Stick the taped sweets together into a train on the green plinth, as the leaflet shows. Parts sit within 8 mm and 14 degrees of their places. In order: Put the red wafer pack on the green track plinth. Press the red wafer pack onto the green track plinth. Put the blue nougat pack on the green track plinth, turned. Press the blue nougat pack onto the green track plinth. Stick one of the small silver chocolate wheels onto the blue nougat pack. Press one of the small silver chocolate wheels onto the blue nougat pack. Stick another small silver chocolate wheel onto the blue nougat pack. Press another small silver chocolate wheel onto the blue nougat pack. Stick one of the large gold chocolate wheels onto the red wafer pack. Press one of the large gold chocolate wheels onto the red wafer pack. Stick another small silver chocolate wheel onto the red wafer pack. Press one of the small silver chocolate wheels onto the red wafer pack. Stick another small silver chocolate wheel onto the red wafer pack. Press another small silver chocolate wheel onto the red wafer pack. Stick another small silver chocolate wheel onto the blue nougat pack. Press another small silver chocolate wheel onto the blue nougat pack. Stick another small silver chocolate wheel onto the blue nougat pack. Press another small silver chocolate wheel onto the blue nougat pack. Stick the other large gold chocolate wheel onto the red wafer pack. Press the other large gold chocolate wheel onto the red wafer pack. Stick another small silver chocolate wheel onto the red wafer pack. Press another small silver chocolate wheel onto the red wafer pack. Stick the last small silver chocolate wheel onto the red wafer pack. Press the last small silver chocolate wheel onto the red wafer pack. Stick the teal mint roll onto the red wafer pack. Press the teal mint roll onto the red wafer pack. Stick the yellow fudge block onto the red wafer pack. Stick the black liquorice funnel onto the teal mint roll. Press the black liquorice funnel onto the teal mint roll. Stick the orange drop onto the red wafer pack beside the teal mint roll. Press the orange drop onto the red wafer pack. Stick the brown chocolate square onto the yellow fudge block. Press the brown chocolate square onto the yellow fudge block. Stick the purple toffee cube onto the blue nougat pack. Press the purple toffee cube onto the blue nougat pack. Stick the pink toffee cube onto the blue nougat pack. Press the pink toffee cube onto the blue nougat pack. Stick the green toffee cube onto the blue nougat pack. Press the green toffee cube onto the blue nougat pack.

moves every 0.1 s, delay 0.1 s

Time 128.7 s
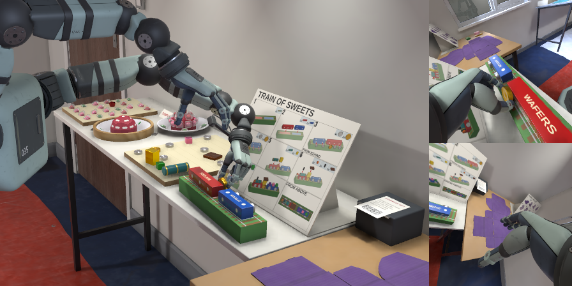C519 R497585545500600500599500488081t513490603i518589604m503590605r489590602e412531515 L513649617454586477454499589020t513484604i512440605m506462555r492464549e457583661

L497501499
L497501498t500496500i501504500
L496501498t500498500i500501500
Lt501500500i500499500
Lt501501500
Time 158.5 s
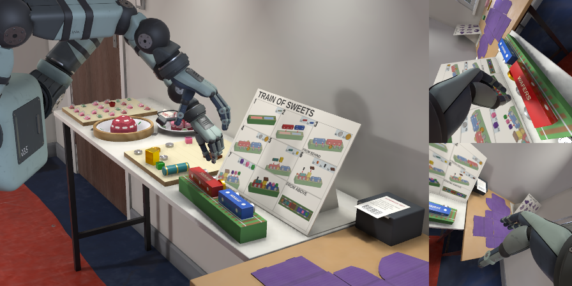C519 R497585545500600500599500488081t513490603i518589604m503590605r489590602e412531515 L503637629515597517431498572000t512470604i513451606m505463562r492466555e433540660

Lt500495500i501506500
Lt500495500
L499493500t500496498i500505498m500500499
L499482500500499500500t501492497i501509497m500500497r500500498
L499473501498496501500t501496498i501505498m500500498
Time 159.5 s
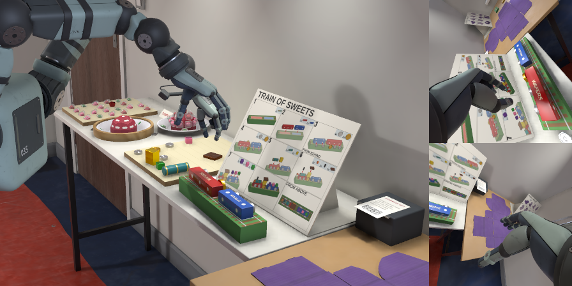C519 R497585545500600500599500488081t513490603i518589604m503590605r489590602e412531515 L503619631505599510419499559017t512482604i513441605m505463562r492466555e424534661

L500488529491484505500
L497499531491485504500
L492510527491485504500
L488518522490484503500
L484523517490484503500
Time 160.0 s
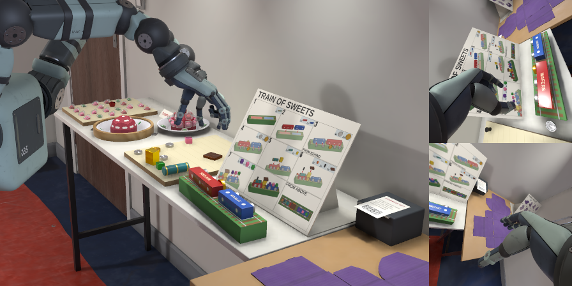C519 R497585545500600500599500488081t513490603i518589604m503590605r489590602e412531515 L501618645496600493406499535025t512487604i512435605m505463562r492466556e419536670

L483526513490484502500
L483528509490484502500
L483529507490484501500
L485529506490485500500e497521523
L487530506490485500500e499524523
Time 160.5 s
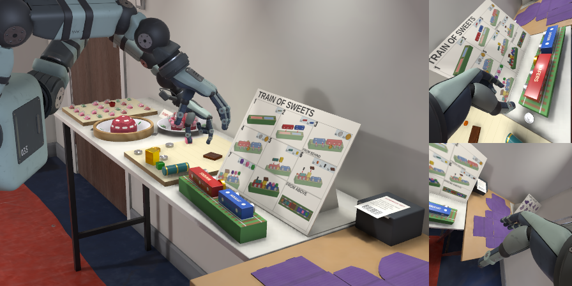C519 R497585545500600500599500488081t513490603i518589604m503590605r489590602e412531515 L493633650498596474400500506025t512487604i512435605m505463562r492466556e415543682

L489531505490485499500
L490532504490484499500
L492532503491485498500
L495531502492487498500
L496527501494491498500
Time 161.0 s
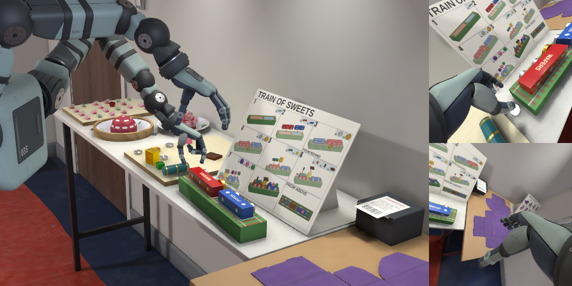C519 R497585545500600500599500488081t513490603i518589604m503590605r489590602e412531515 L489649652509590458402500479025t512487604i512435605m505463562r492466556e415556693

L498521500
L498513499
L499506499500499500500
hold
L499500500500500500500
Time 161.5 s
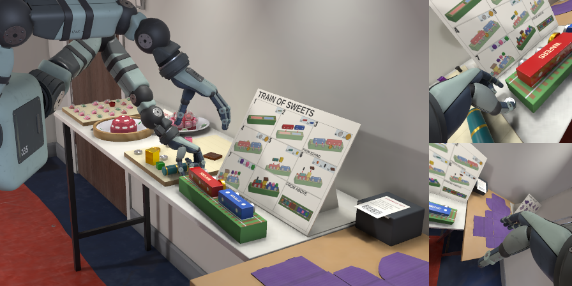C519 R498585545500600500599500488081t513490603i518589604m503590605r489590602e412531515 L489658652513588455404500473025t512487604i512435605m505463562r492466556e417566697

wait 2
L499499499
hold
L499497499
L498492499500501500500
L498489499500502500500
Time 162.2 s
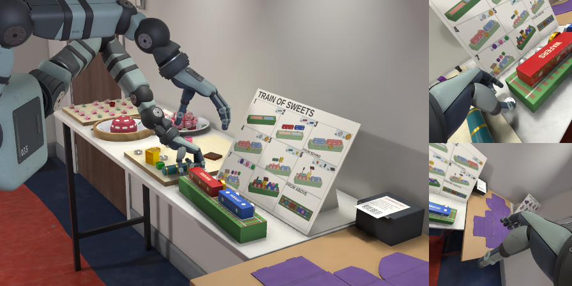C519 R497585545500600500599500488081t513490603i518589604m503590605r489590602e412531515 L489658652513588455404500473025t512487604i512435605m505463562r492466556e418566697

L496491499500504500500
L494496499500506500500e499494498
L493502500500509500500e502495497
L494506500500510500500e504501498
L496508499500508500500
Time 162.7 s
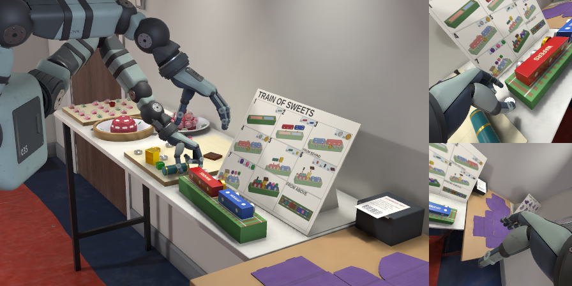C519 R497585545500600500599500488081t513490603i518589604m503590605r489590602e412531515 L487655652508588454402500482025t512487604i512435605m505463562r492466556e416562696

L497507499500505500500
L498504499
hold
hold
hold
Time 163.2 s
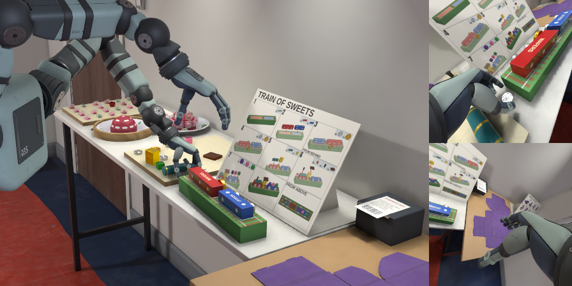C519 R497585545500600500599500488081t513490603i518589604m503590605r489590602e412531515 L486659652504588453400500490025t512487604i512435605m505463562r492466556e417564696

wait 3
L500500500
hold
hold
L499499500
hold
hold
L498501499500501499500
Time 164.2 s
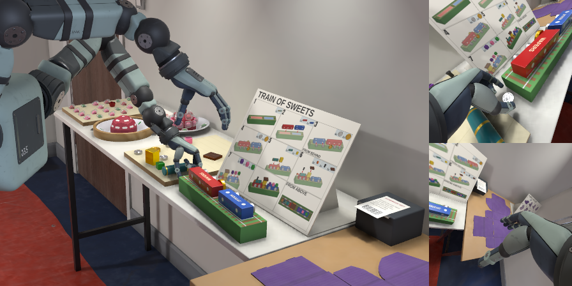C519 R497585545500600500599500488081t513490603i518589604m503590605r489590602e412531515 L486659652504588453401500490025t512487604i512435605m505463562r492466556e418564696

L498506499
L498511499
L499513499
L499511500
L499507500
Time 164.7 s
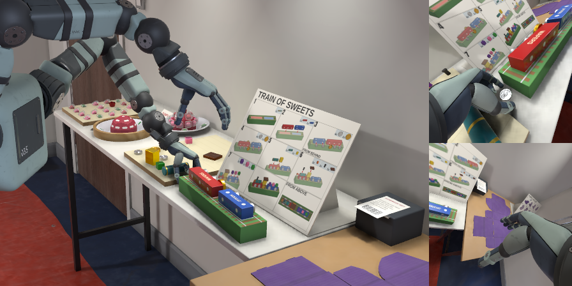C519 R497585545500600500599500488081t513490603i518589604m503590605r489590602e412531515 L486664652505588453400500491025t512487604i512435605m505463562r492466556e419568697

hold
L498502499
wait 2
L498501499t499497500i500502500
Lt499494500i500505500
hold
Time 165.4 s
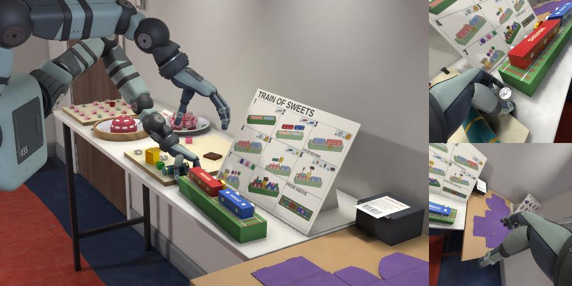C519 R497585545500600500599500488081t513490603i518589604m503590605r489590602e412531515 L486665652505588453400500491025t513487604i513435605m505463562r492466556e419570698

Li500505500
Lt499495500i500505500
Lt499495500i500505500
Lt499495500i500505500
Lt499495500i500505500
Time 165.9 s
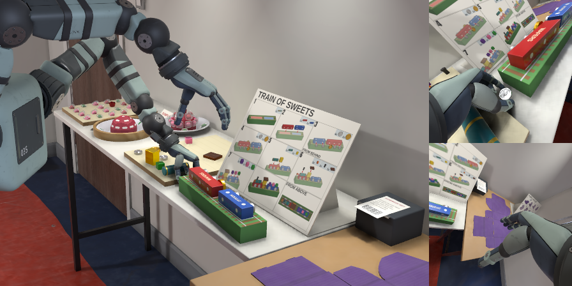C519 R497585545500600500599500488081t513490603i518589604m503590605r489590602e412531515 L486665652505588453400501491017t514482605i513442605m505463562r492466556e419570698

Lt499498499i500502499
L498499500t499494498i501506498m500500499r500500499
L499490503501501501500t499492498i501508498m500500497r500500497
L500477505502502500500t500493499i501506499
L501467503505504500500t500496499i500504499m500500497
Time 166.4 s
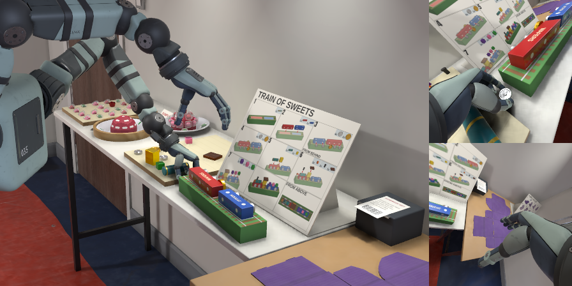C519 R498585545500600500599500488081t513490603i518589604m503590605r489590602e412531515 L486664653504588453400500491014t513480604i513444605m505463561r492466555e419568697

L502464498508507500500m500500497r500500498e503459476
L506466489510511500500e510459469
L508470479512513500500r500499498e513466467
L510476472513514500500
L510481468514514499500
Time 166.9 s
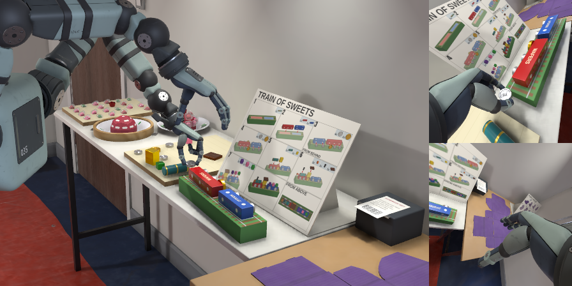C519 R497585545500600500599500488081t513490603i518589604m503590605r489590602e412531515 L488647650499594466400501506014t513480604i512444605m506463557r492466551e420550685

L510486465514514497500
L509489463513514497500
L508491462513514496500
L509493463513514496500e516492466
L508495462512515495500e516496467
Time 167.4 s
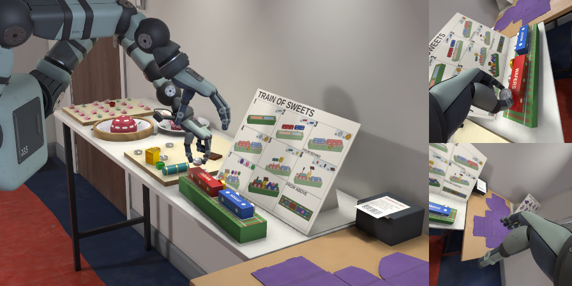C519 R497585545500600500599500488081t513490603i518589604m503590605r489590602e412531515 L494640634497600491405500531014t513480604i512443605m506463557r492465551e429539666

L509496463512515494500e515496464
L509498462512514493500t501495500e514497461
L508499462512514493500
L508501463511514492500
L508501463510515491500
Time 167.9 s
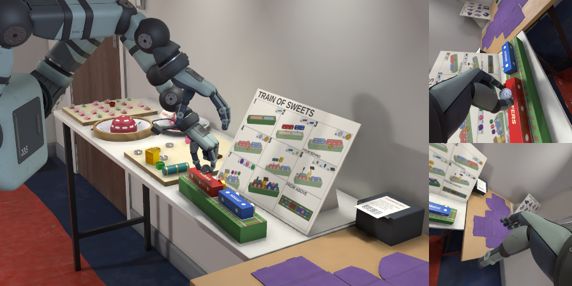C519 R497585545500600500599500488081t513490603i518589604m503590605r489590602e412531515 L500639615508599513416500554014t513480605i512443605m506463557r492465551e436537647

L507503464510514491500
L508504464510514491500
L508507464510514490500
L508508464509514490500
L507508465508514489500
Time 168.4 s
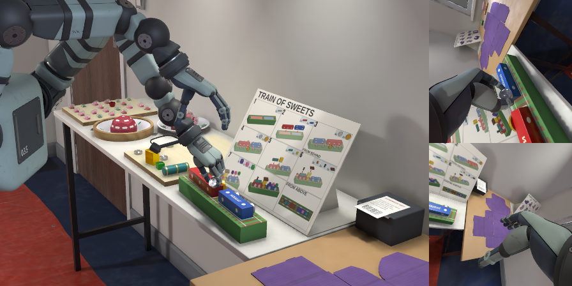C519 R497585544500600500599500488081t513490603i518589604m503590605r489590602e412531515 L505640596529592527433500574014t514480605i512443605m506463557r492465551e440540628

L507509467507514489500
L508512468506513490500
L509513470504510492500
L508513478502506495500
L506512487501503497500
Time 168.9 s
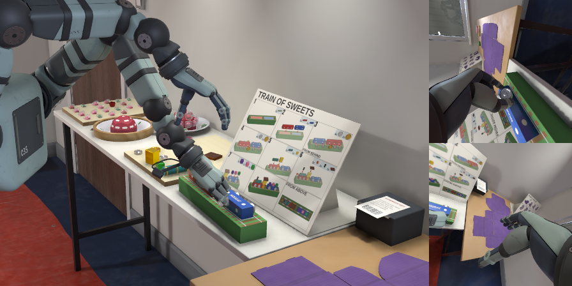C519 R497585544500600500599500488081t513490603i518589604m503590605r489590602e412531515 L511646579551581528451500587014t514480605i512443605m506463557r492465551e443548612

L504508495e508511498
L502503498e507507504
L500500500e505504505
hold
hold
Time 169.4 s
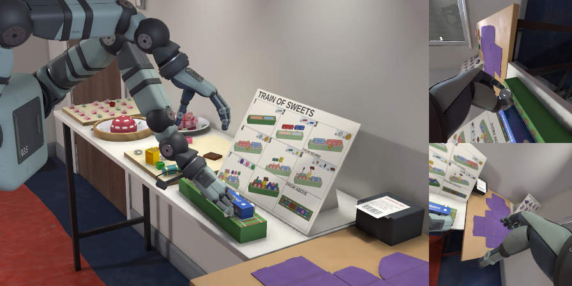C519 R497585544500600500599500488081t513490603i518589604m503590605r489590602e412531515 L513649575554580528453500588014t514480605i512443605m506463557r492465551e446552611

hold
hold
hold
L499499502
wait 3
L502498502
L504497504500499501500
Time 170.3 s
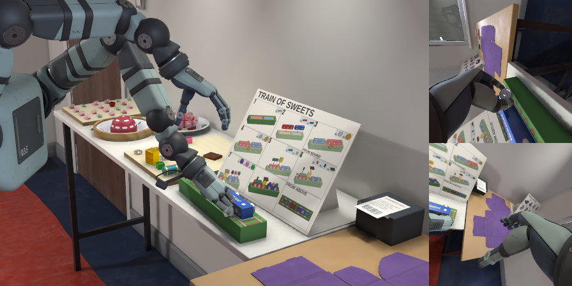C519 R497585544500600500599500488081t513490603i518589604m503590605r489590602e412531515 L513649576554580528453500588014t514480605i512443605m506463557r492465551e446552611

L506498505
L505499504
L504500503
L503501502
L502502502
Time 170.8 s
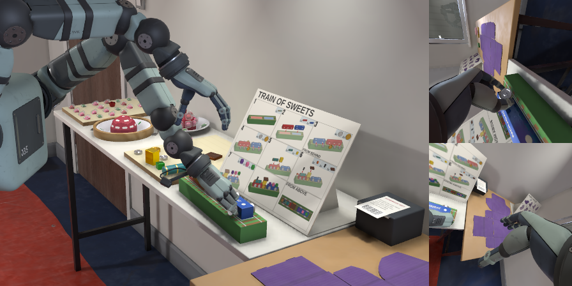C519 R497585544500600500599500488081t513490603i518589604m503590605r489590602e412531515 L516649577552580529453500588014t514480605i512443605m506463557r492465551e447553612

L501502502t500497499i500503500
L501501502t500499500i500501500
Lt500501500i500499500
hold
L499499500t500501500i500499500
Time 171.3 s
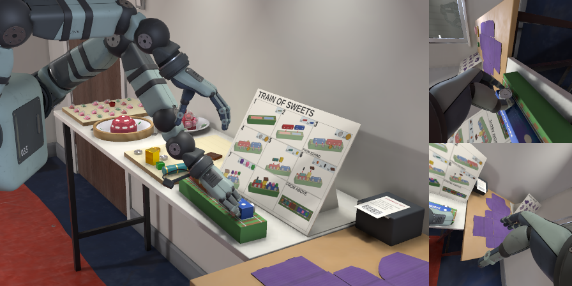C519 R497585544500600500599500488081t513490603i518589604m503590605r489590602e412531515 L517650578553580529452500588015t514481605i512442605m506463557r492465551e448554613

Lt500501500i500499500
Lt500503500i500497500
Lt500504500i500496500m500500501r500500501
L498499500m500500503r500501502
L492499498t499502500i500498500m500500504r500501503
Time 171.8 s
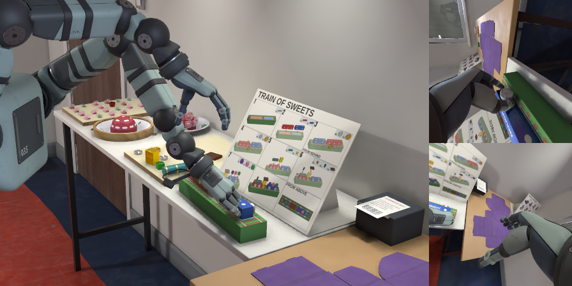C519 R497585544500600500599500488081t513490603i518589604m503590605r489590602e412531515 L517650578552580529453500588020t513483605i512439605m506463557r492465551e448554613

L487500495t499500500r500501503
L486499499502500501500m500500502r500500503
L488499506505500502500m500500502
L492499512506500503500
L495500514506500503500
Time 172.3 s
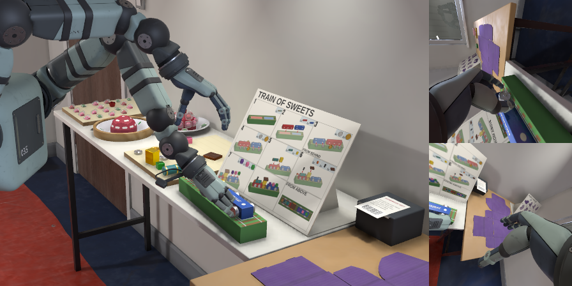C519 R497585544500600500599500488081t513490603i518589604m503590605r489590602e412531515 L512650578551580531453496588022t513485605i512437605m506463561r492466555e445552611

L500499512504499502500
L504499508502500501500
L504499504
L502499502
Li500499500
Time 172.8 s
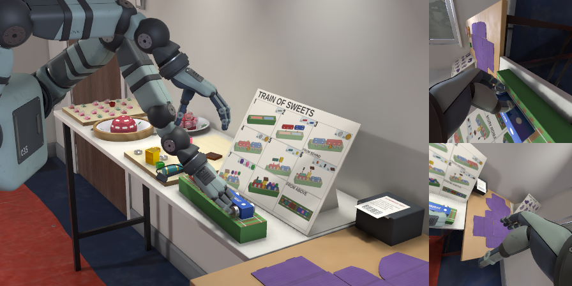C519 R497585544500600500599500488081t513490603i518589604m503590605r489590602e412531515 L512650582549580536453489588022t513485605i513438605m506463562r492466555e445551612

hold
hold
L497498500
L493496498
L490489500500499500500
L489484503
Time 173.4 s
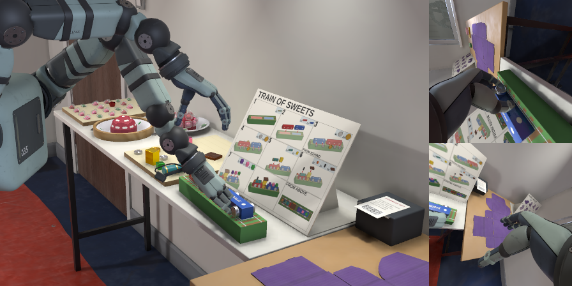C519 R498585544500600500599500488081t513490603i518589604m503590605r489590602e412531515 L511649582549580536453489588022t513485605i513437605m506463562r492466555e444550612

L493488504e498493512
L497495502e507501517
L499499503t500501499i500499500e510504519
L494494514499500502500t500502499i500498500e504496525
L486488528497500504500t500502500
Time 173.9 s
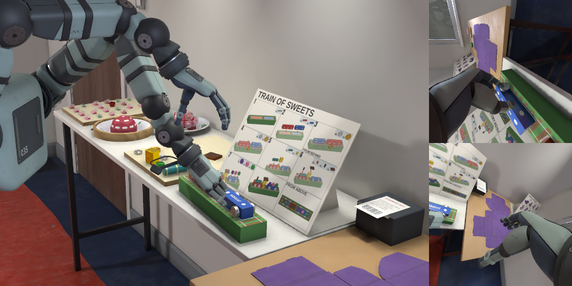C519 R498585544500600500599500488081t513490603i518589604m503590605r489590602e412531515 L508645584548580536453489587022t513485604i513436605m506463562r492466555e444547618

L481484541494499508500
L480485549492499512500
L481488553491499515500
L482491553491499515500
L482492553491499515500
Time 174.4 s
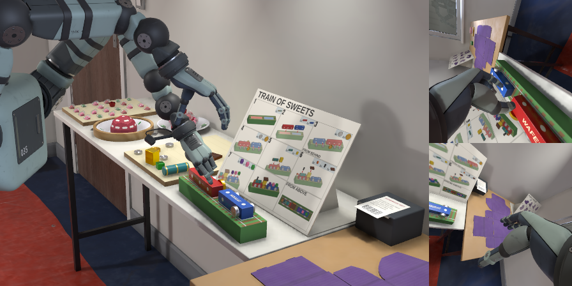C519 R497585545500600500599500488081t513490603i518589604m503590605r489590602e412531515 L498639606532591526453491588025t512487605i513435605m506463562r492466555e439539643

L481493553491499515500
L481495554490499515500
L481497553490499515500
L482500553491500516500
L482501553492500516500
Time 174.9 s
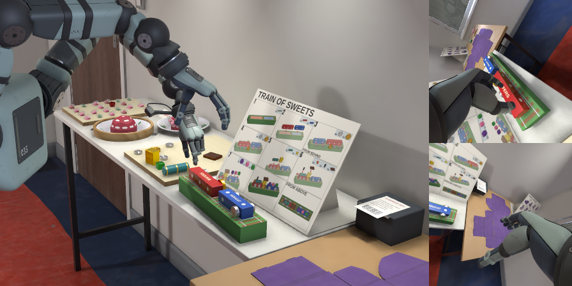C519 R497585545500600500599500488081t513490603i518589604m503590605r489590602e412531515 L488637634506599509454495589025t512487605i513435605m506463562r492466555e427542672

L481503553492500515500
L481504552491500515500
L481506552491500516500
L482508552492500516500
L482510551492500516500
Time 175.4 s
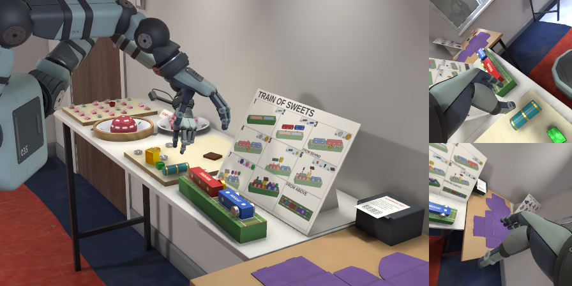C519 R497585545500600500599500488081t513490603i518589604m503590605r489590602e412531515 L478640661478597492456497590025t512487605i513435605m506463562r492466555e421551686

L481512551491500515500
L481513550491501515500
L482514549492501515500
L484515544494501512500
L486516537496501508500
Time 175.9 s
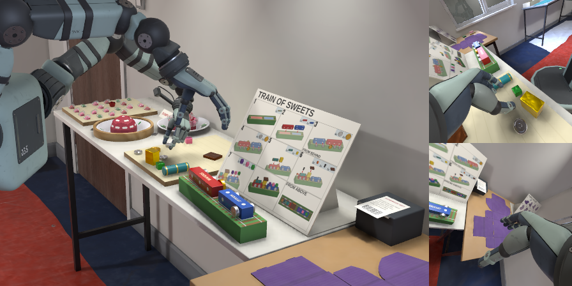C519 R497585545500600500599500488081t513490603i518589604m503590605r489590602e412531515 L468647687453585478457500590025t512487605i513435605m506463562r492466555e424566694

L489514525498500504500
L492512514499500502500
L496507506
L498503502
L499500500
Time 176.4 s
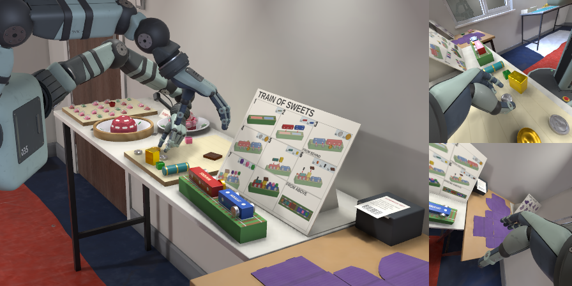C519 R497585545500600500599500488081t513490603i518589604m503590605r489590602e412531515 L464654697448582475457500590025t512487605i513435605m506463562r492466555e427578696

hold
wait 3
L498499497
hold
hold
hold
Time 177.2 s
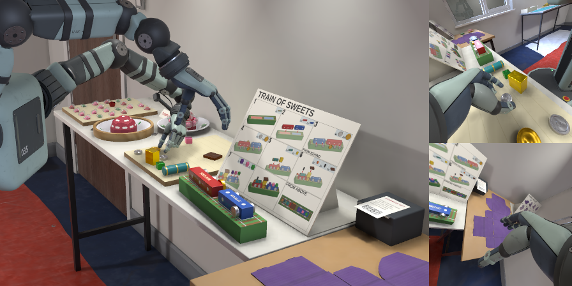C519 R497585545500600500599500488081t513490603i518589604m503590605r489590602e412531515 L464654697448582475457500590025t512487605i513435605m506463562r492466555e427578696

L499503497
L500509495t500497500i500501500
L499514496t500494500i500505500
L499516498
L498512499500500500500t500495500i500505500
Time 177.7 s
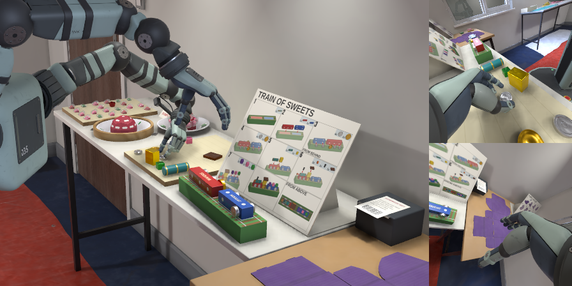C519 R498585545500600500599500488081t513490603i518589604m503590605r489590602e412531515 L464658696448582475457500590020t513483605i513438605m506463562r492466555e428580696

L499506499t500495500i500505500
L499501499t500495500
Lt499495500i500505500
Lt499498499i500502499
Lt500494498i501506499m500500499r500500499
Lt500492498i501507498m500500497r500500497
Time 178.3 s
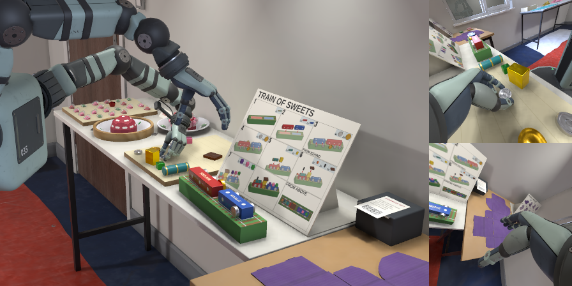C519 R497585545500600500599500488081t513490603i518589604m503590605r489590602e412531515 L464661696448582475457500590014t513479605i513442606m506463562r492466555e429583696

L498499498
L499490496m500500497
L501480491501500499500m500500497r500500498
L505474479502500496500t500496499i500505499r500500498
L509473467504500493500t500497499i500504499m500500498
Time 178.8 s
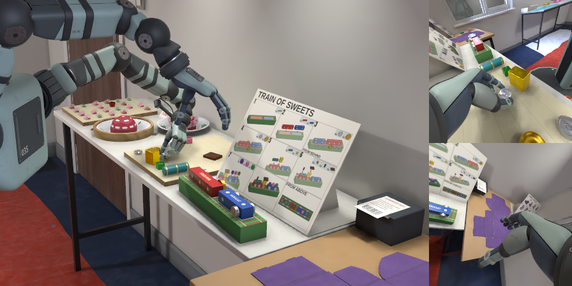C519 R498585545500600500599500488081t513490603i518589604m503590605r489590602e412531515 L465658695449582476457500590013t513478604i513442605m506463559r492466552e428580696

L513475458506499488500r500499499
L514477453507499485500t500496499
L514480451508499483500e486464489
L515482450508499482500
L515485449508499482500
